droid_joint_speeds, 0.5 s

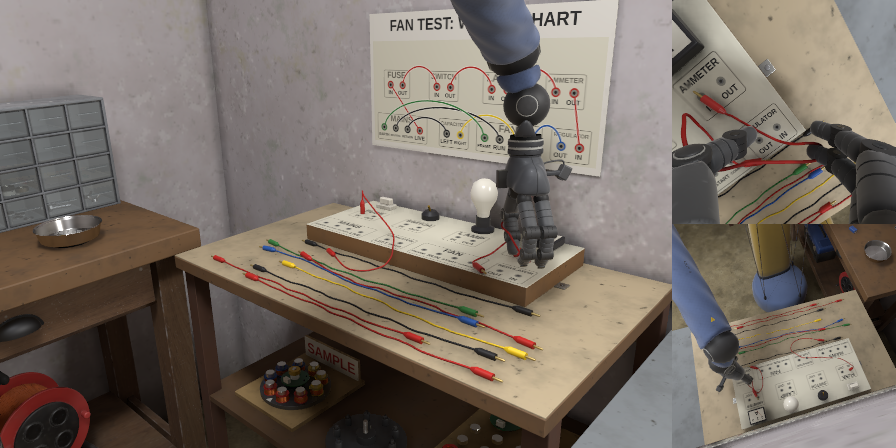R joints 88 38 -124 55 -63 16 -111, 898 -563 91, -6 -6 -100, -74 -67 8, 66, tips 0 -47 176, 15 43 175, -15 41 171. Torso joints 920. Base. Camera -93 -909 496, 75 58 -32, 60 -80 -4

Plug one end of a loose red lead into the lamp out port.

[-0.04, -0.12, -0.01, -0.20, -0.01, 0.08, -0.05, 0.54, 0.000, -0.002, 0.000, 0.000, 0.005, 0.004, 0.000, 0.009, 0.012, 0.000, 0.000, 0.000, 0.000]
